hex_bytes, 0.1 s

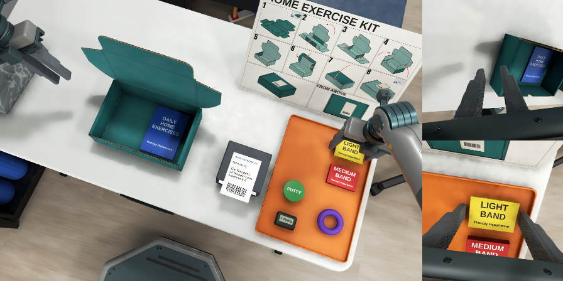R 387 1005 250, 0 100 -1, 94 0 -33, 92. L -381 866 409, 40 91 -14, 92 -38 13, 26. Base. Camera 1767, 0 96 27, 100 0 0

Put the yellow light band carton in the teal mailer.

800800800800800800479800800800800800800CB1800800800
